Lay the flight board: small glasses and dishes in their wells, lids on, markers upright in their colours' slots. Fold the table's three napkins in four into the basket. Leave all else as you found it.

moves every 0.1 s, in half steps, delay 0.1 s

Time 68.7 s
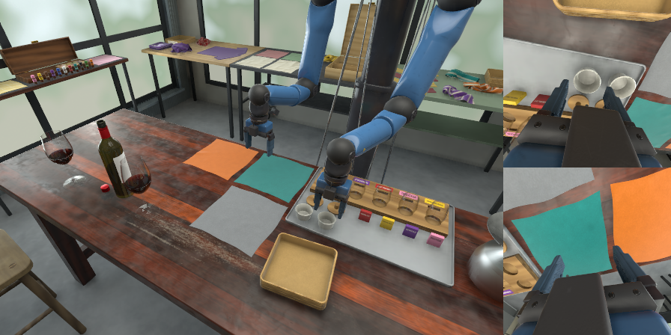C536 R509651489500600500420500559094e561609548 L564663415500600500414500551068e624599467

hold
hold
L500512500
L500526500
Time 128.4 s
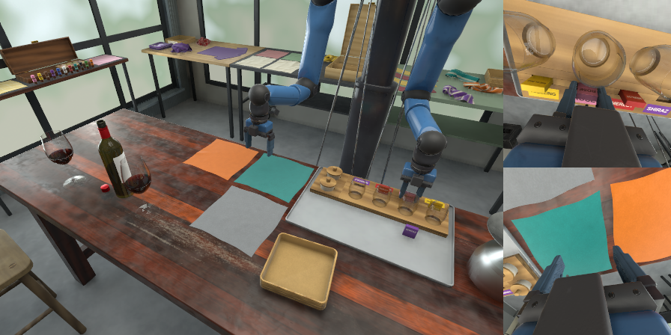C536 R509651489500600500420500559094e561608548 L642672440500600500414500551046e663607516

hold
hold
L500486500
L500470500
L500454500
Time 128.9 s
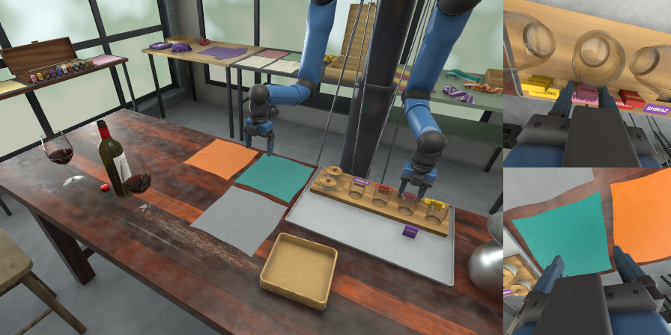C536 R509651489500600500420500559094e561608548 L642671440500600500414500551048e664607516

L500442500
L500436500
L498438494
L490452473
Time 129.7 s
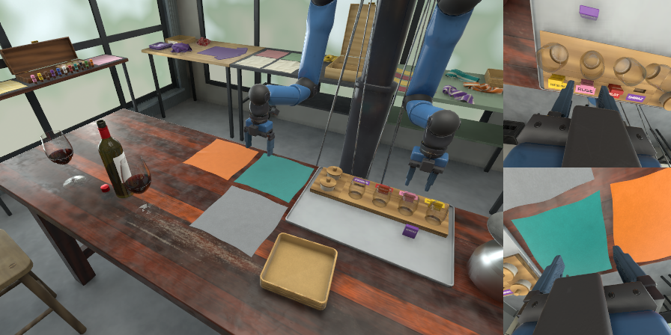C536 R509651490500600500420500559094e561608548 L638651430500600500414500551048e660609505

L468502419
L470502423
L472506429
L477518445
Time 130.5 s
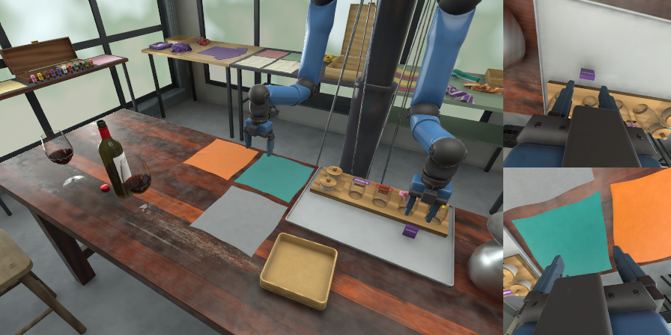C536 R509651489500600500420500559094e561608548 L628658403501600501414500551048e652608478

L500542500
L500544500
L500542500
L501536502
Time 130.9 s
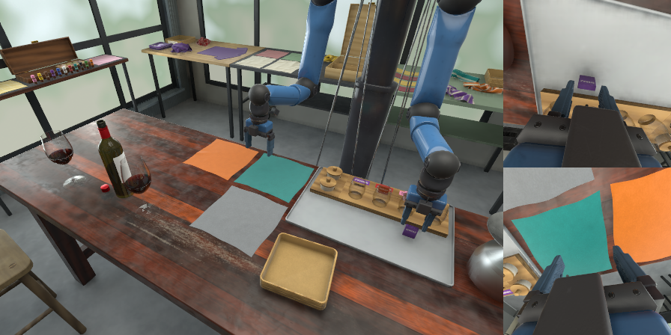C536 R509651490500600500420500559094e561608548 L627667402501600500414500551048e652608478

L501530502
L500516500
hold
hold
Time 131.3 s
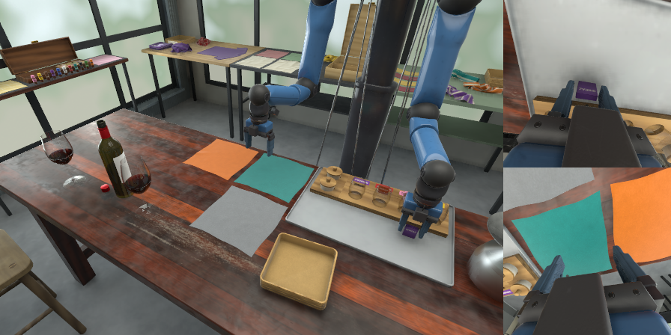C536 R509651489500600500420500559094e561608548 L628674402500600500414500551048e652608478

L501500502500500500493
hold
L500500500
hold
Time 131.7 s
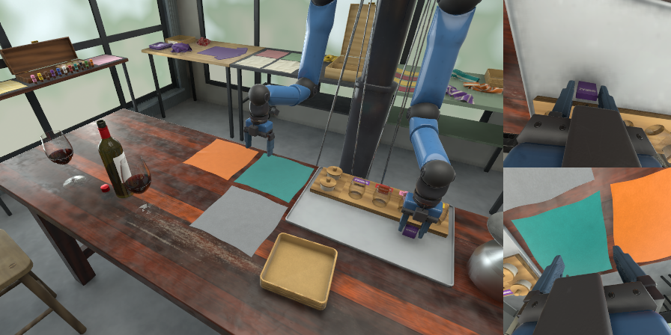C536 R509651489500600500420500559094e561608548 L628674402500600500414500551041e652608478

L500498500500500500493
hold
L500500500500500500493
hold
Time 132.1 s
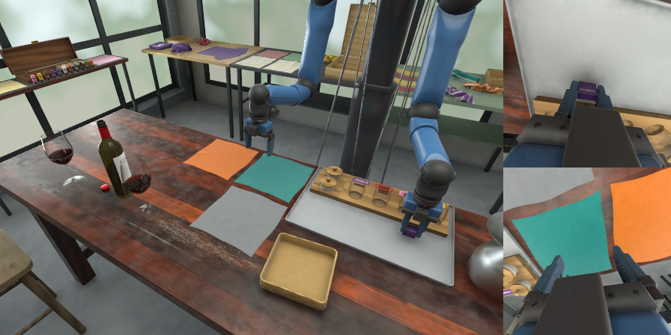C536 R509651489500600500420500559094e561608548 L628674402500600500414500551036e652608478

hold
hold
L500486500
L500472500
L500456500
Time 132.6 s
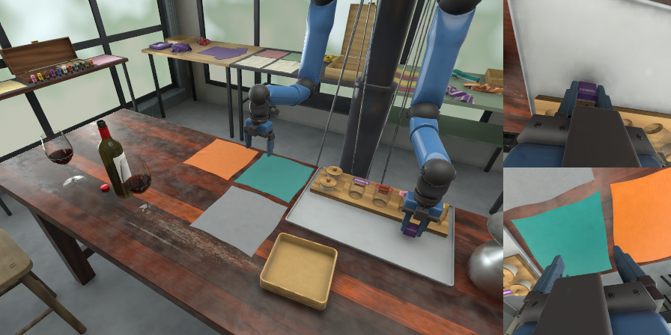C536 R509651489500600500420500559094e561608548 L627672402500600500414500551035e652608478

L501446502
L501440502
L498438501
L498438504500500500500
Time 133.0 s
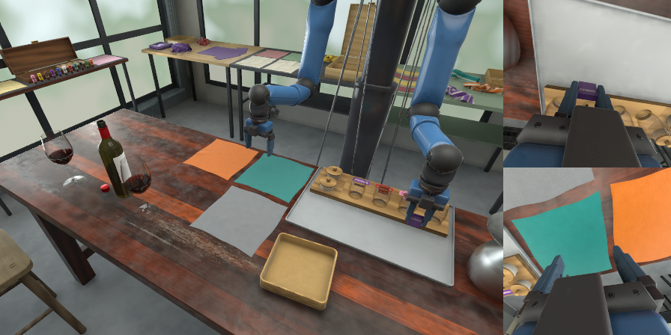C536 R509651490500600500420500559094e561608548 L628660402500600500414500551035e652608478

L495442514
L487458537
L480474557
L475486571
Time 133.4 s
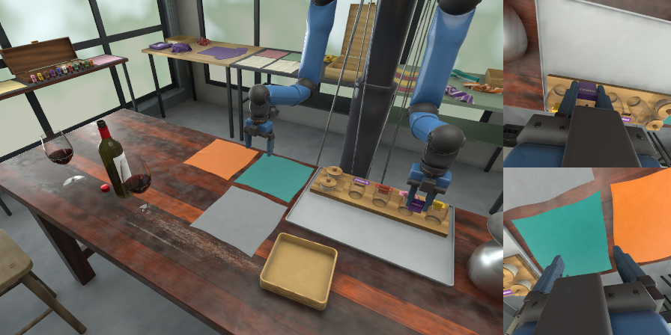C536 R509651489500600500420500559094e561608548 L625649408500600500414501551035e652608480

L473496577
L471500581
L471500579
L471500579
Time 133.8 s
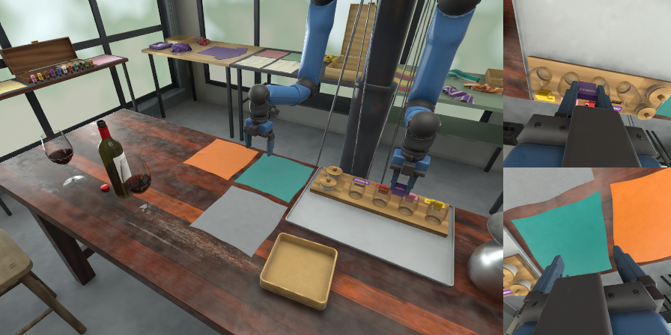C536 R509651490500600500420500559094e561608548 L619648425501600499414501551035e656609491

L471502579
L471502579
L471500579
L471500579
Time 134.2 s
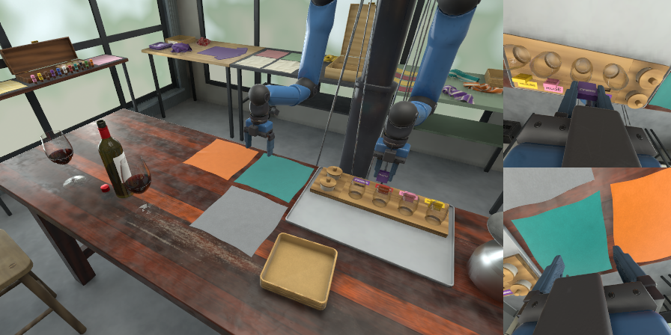C536 R509651489500600500420500559094e561608548 L613648442501600499414501551035e662609500

L471502576
L474508566
L479516553
L488530531
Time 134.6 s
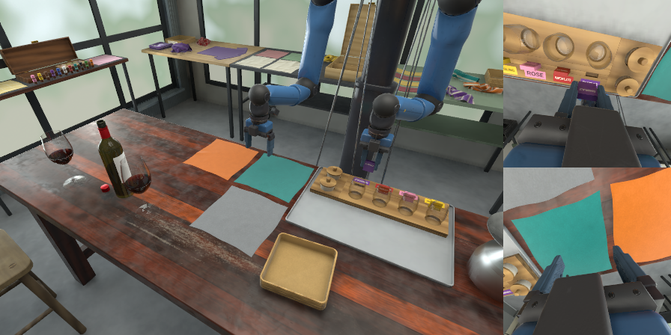C536 R509651490500600500420500559094e561608548 L607649458501600499414501551035e669608503

L495542514
L498546504
L498544501
L500544500
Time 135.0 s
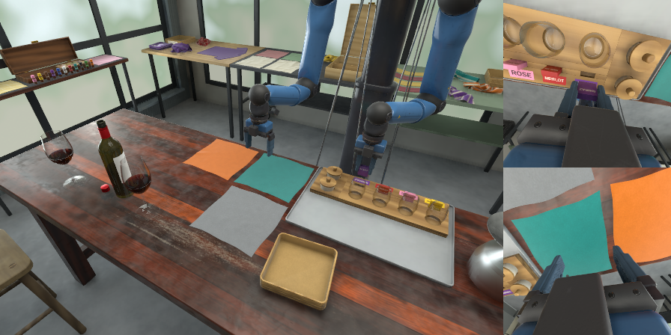C536 R509651489500600500420500559094e561608548 L606658461501600500414501551035e672608504

L500544500
L500538500
L500528500
L500514500
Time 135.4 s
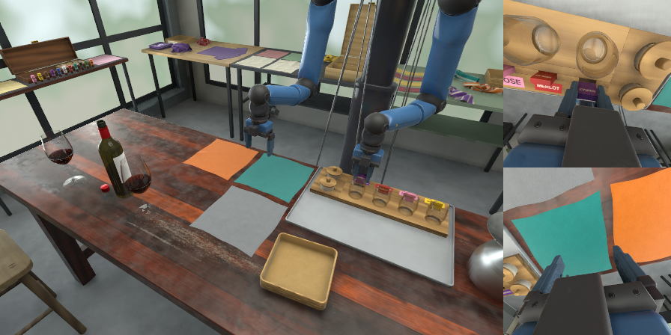C536 R509651490500600500420500559094e561608548 L606667461501600500414500551035e672608504

L500504500
hold
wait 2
L500502500
L500506500
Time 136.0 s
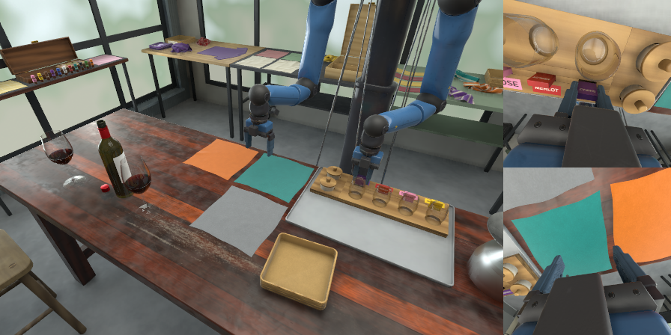C536 R509651490500600500420500559094e561608548 L606668461500600500414500551035e673608504

L500506500
L500506500
L500508500
L500508500
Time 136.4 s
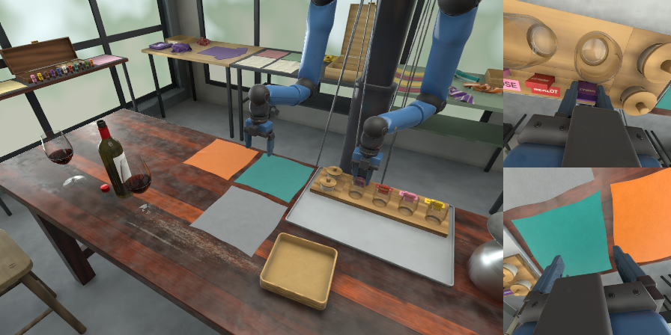C536 R509651489500600500420500559094e561608548 L606670461500600500414500551035e672608504

L500506500
L500506500
L500506500
L500506500
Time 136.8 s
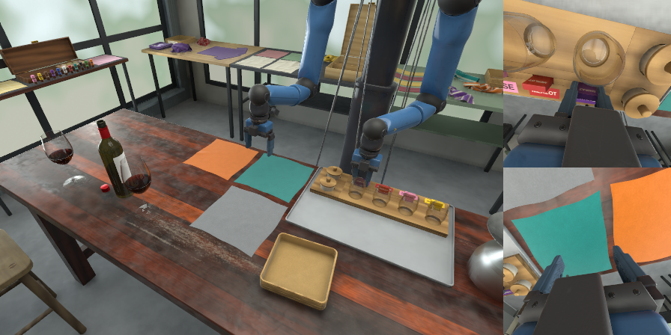C536 R509651490500600500420500559094e561608548 L606671461500600500414500551035e672608504

L500506500
L500500500
hold
hold
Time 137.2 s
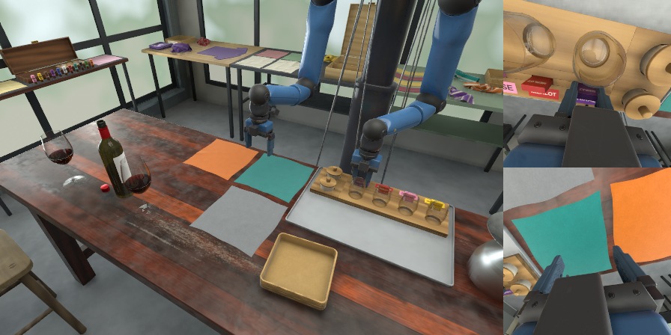C536 R509651490500600500420500559094e561608548 L606672461500600500414500551035e672608504

hold
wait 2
L500500500500500500513
hold
hold
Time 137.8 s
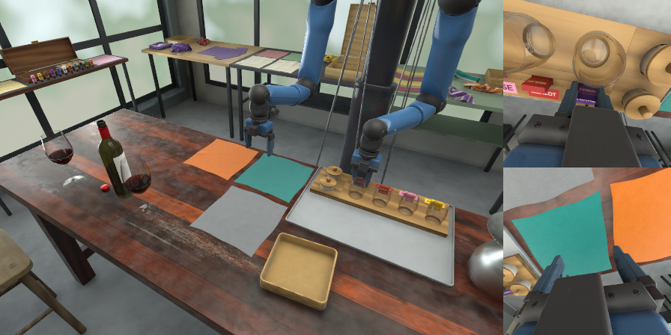C536 R509651490500600500420500559094e561608548 L605672461500600500414500551035e672608504

hold
hold
hold
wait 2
R503500490500490500497 L501486502
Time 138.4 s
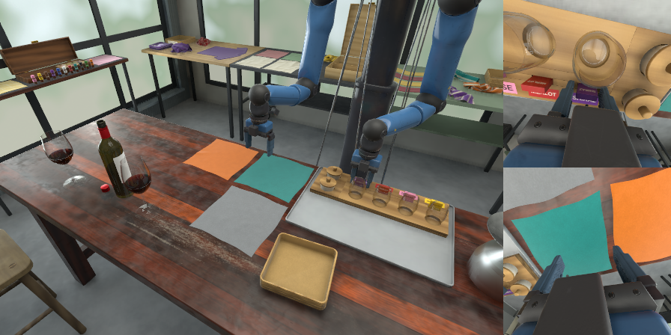C536 R509651490500600500420500559094e561608548 L605672461500600500414500551048e672608504

R504500482500482500500 L501470502
R506498478500478500500 L500454500
R507498475500476500500 L500442500
R505500474500474500500 L500436500
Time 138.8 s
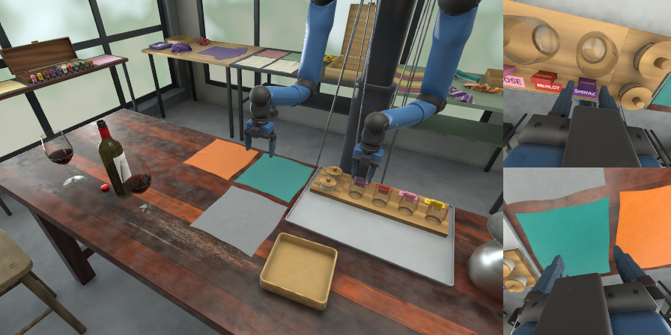C536 R510651486500600500412500548091e560608546 L606664461500600500414500551048e673608504

R505500476500474500491 L499438498
R507500475500474500500 L494448495500504500500
R507498475500474500496 L489462488500510500500
R507498475500474500500 L483478480500520500500
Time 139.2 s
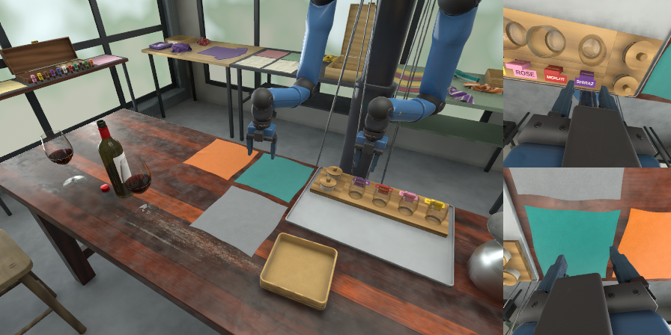C536 R511651480500600500404500529078e559607543 L605652460500600500415500553048e671608503

R507500475500474500497 L477490475500528500500
R505500474499476498500 L473498473502530499500
R505498474499476498497 L470500470500530500497
R507498475500474500500 L469500468500532500500
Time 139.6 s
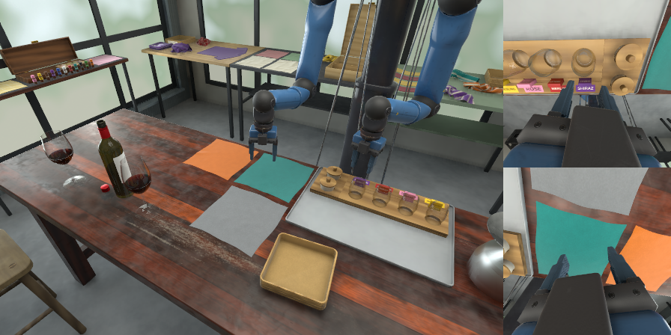C536 R513651474500600500401500510072e557606539 L599650455500600500428500569048e664609499

R507500475500474500497 L470500470500532500500
R507500475498474501500 L471500471500530500500
R507498475498474501496 L473500470500530500500
R507498475500476500500 L472500469498532501500
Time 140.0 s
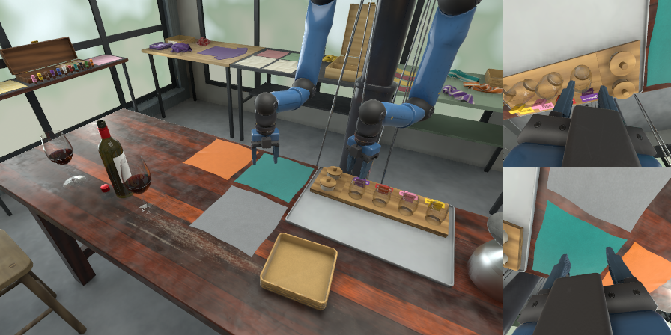C536 R514651469500600500401500490065e556605536 L593650448500600500446500584045e657609494

R507498475500476500497 L470500470498532501500
R507500475500474500500 L470500470500532500500
R507500475500474500497 L471500471500532500500
R505500476500474500500 L471500471500530500500
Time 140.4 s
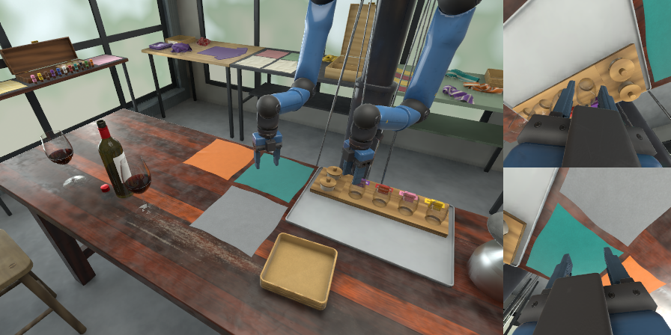C536 R515651463500600500404500470059e555604532 L586650441500600500469500595045e649609489

R507498475500474500497 L470500470500530500497
R507498475500476500500 L470500470498532501500
R507500475500476500496 L473500470498532501500
R507500475500474500500 L473500470500530500500
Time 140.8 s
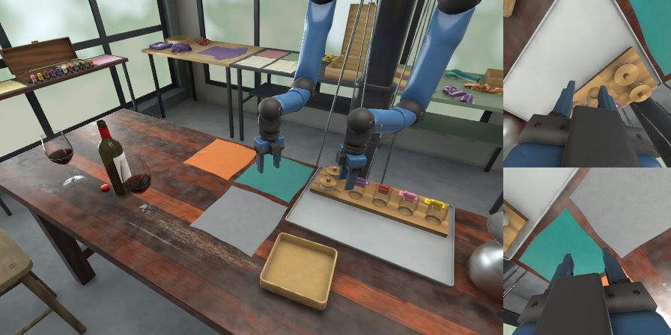C536 R517651458500600501412500453052e554603528 L580650434500600500493500600042e642608483

R507498475499474498497 L470500470500530500500
R507498475499474498500 L470500470498532501500
R505498474498474501497 L470500470498532501500
R507500475500474500500 L470500470500530500500
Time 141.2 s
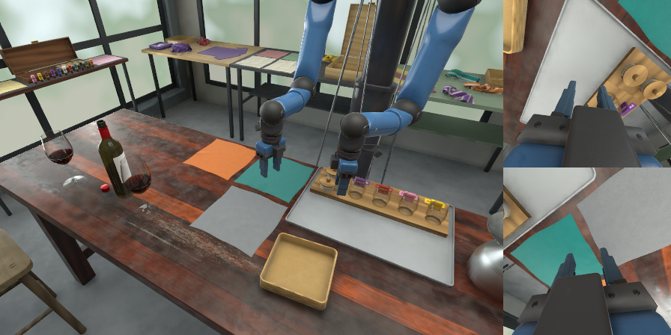C536 R518651452500600500423500436046e553601524 L574651427500600500517500599042e636605477

R508500477500476500497 L473500470500530500500
R507498475500476500500 L473500470500532500500
R505498476500474500497 L471500471500530500497
R505498476500476500500 L473498473498528501500
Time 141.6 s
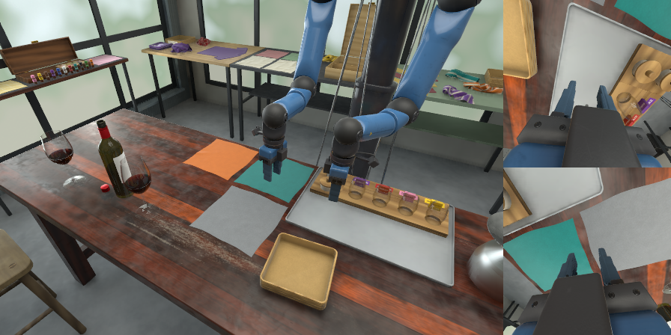C536 R520651446500600500437500422040e553599519 L567651421500600500540500592042e629602472

R506500481500480500500 L478498477498524501500
R503498488498488501500 L488500487500514500500
R500498497
hold
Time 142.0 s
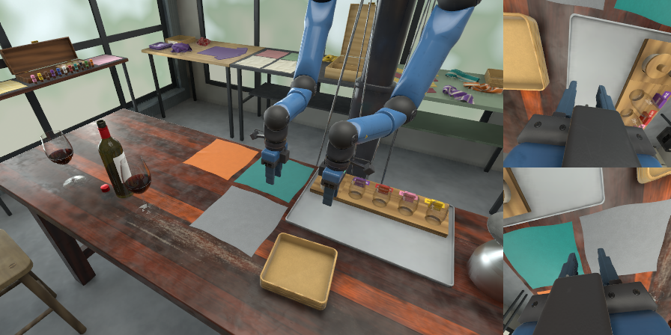C536 R520651443500600500448500415040e552597516 L563651416500600500553500585039e624599467

hold
hold
hold
hold
B500496500
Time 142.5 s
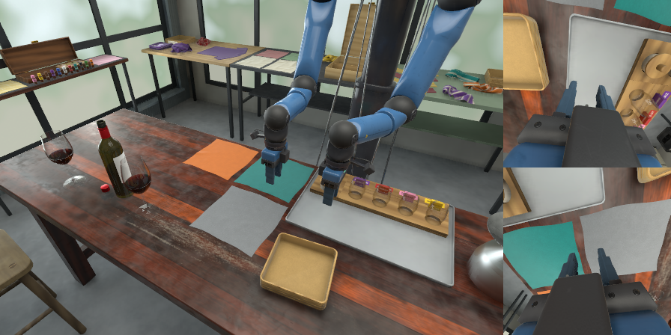C536 R520651443500600500447500415040e552597516 L563651417500600500553500585039e625599467

B500490500
B499483500
B499476500
B499469500
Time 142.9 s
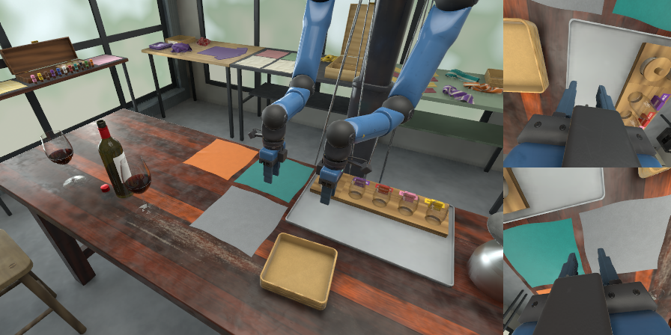C536 R518651445499600500447500415040e549597519 L561651418500600500553500585039e621599470

B498463500
B498457499
B498453499
B498449500
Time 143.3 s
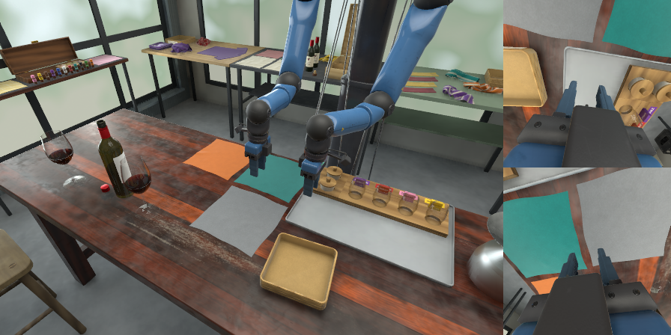C536 R505651456499600500447500415040e537597529 L548651429500600500553500585039e609599480

B497445500
B497442500
B498440500
B498439500
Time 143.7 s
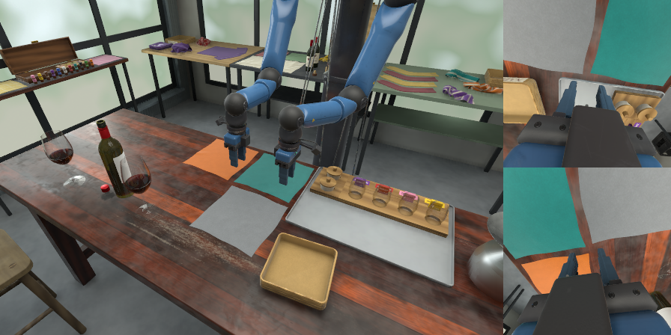C536 R486651471499600500447500415040e518597544 L529651444500600500553500585039e590599495

B497439499
B497440499
B498441500
B498443500
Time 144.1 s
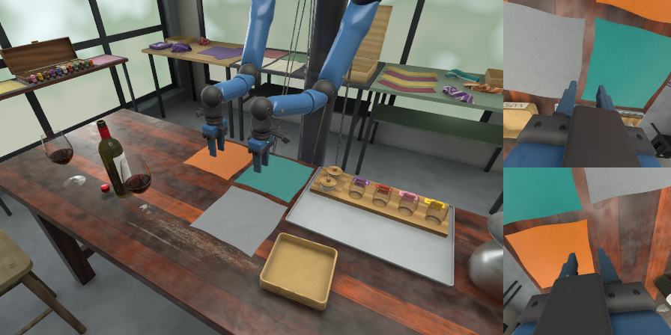C536 R465651488500600500447500415040e497597562 L507651462500600500553500585039e569599512

B498447500
B498451500
B498455500
B498460499
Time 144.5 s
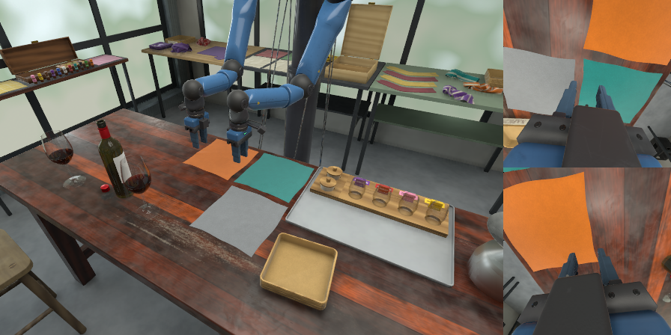C536 R446651504500600500447500415040e478597576 L489651477500600500553500585039e550599527

B498466500
B499473500
B499479500
L503500498 B499485500
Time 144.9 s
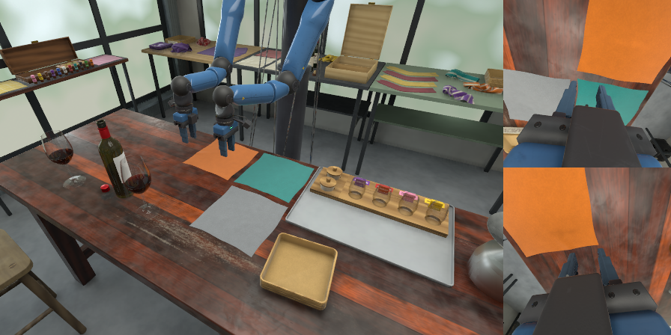C536 R434651514500600500447500415040e466597586 L477651487500600500553500585039e538599537

B500493500
hold
hold
hold
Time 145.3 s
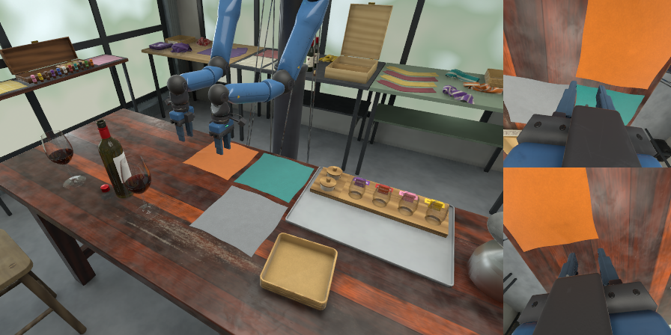C536 R431651516500600500447500415040e463597589 L473651489500600500553500585039e535599540

hold
hold
hold
R500504500 L500504500
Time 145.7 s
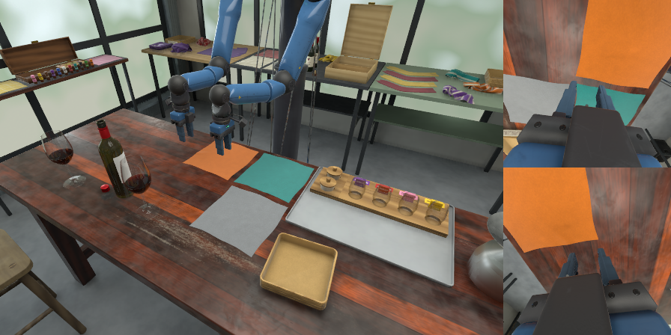C536 R431651516500600500447500415040e463597589 L474651489500600500553500585039e535599539

R502518499e500518500 L502518499e500518500
R502536499e500536500 L502536499e500536500
R500546500e500544500 L500548500e500544500
R500548500e500542500 L498548501e500542500
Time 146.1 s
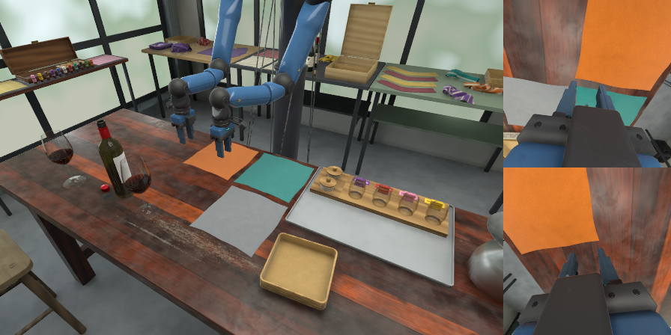C536 R431655516500600500447500415040e463601589 L474655489500600500553500585039e535603540

R498546501e500542500 L498544501e500542500
R498536501e500542500 L500534500e500542500
R500518500e500532500 L500518500e500532500
hold
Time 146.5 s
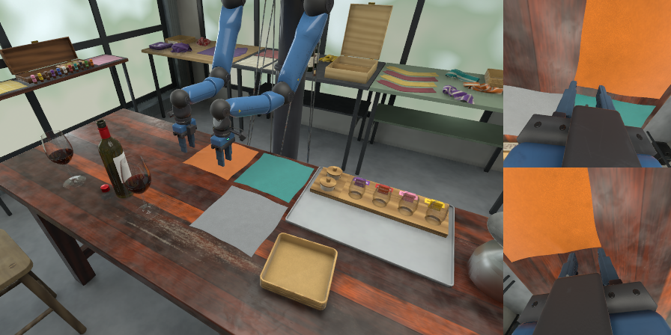C536 R431665516500600500447500415040e463610589 L474665489500600500553500585039e535612540

hold
L501500502
hold
hold
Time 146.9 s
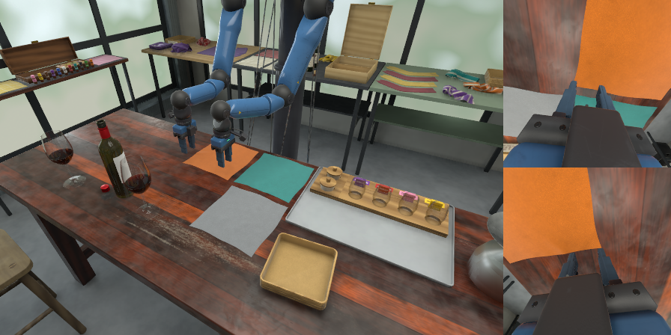C536 R431666515500600500447500415040e463612589 L474666489500600500553500585039e535614540

R503506500 L502506499
R504514499 L504514499
R509522498 L506522501
R510528497 L506530501
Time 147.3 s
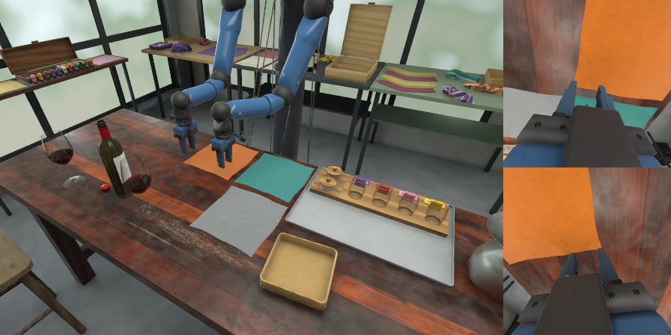C536 R431667515500600500447500415040e463612589 L474667489500600500553500585039e536614540

R510530497 L506532501
R508528497 L506528501
R506524498 L503524500
R503520500 L502520499
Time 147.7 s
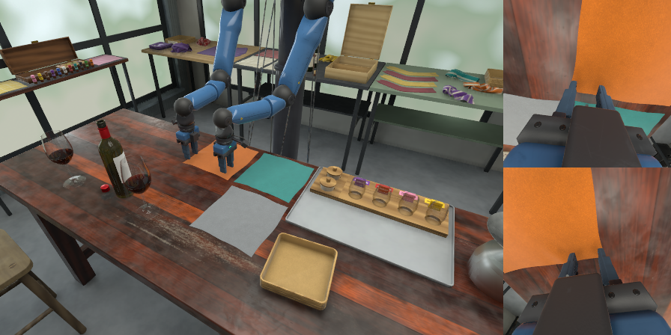C536 R433674515500600500447500415040e464612589 L475674489500600500553500585039e537615540

R500518500 L500516500
R500516500 L500514500
R500510500 L500510500
L500504500
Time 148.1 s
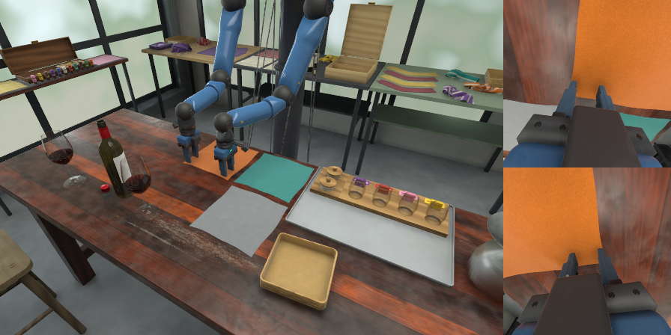C536 R434678515500600500447500415040e464612588 L475678489500600500553500585039e537615540

hold
hold
hold
R500502500 L500500500
L500502500
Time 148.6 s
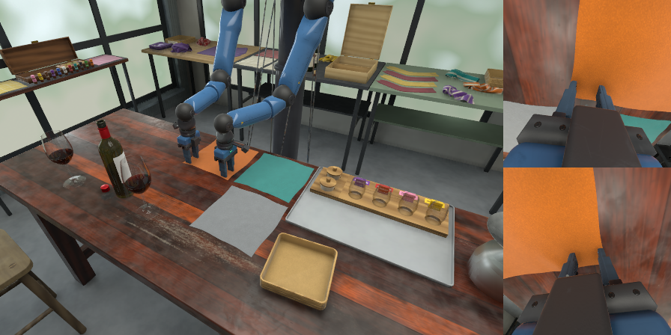C536 R434679515500600500447500415040e464612588 L475679489500600500553500585039e537615540

R500502500 L500504500
hold
R501502502
R500504500 L500504500
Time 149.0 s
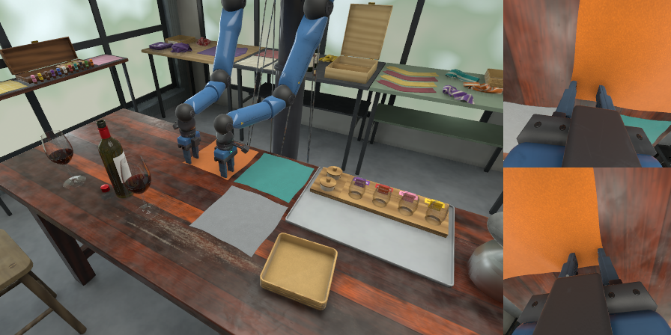C536 R434679515500600500447500415040e464612588 L475679489500600500553500585039e536615540

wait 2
R500504500
R500506500500500500495 L500504500500500500496
L500506500
hold
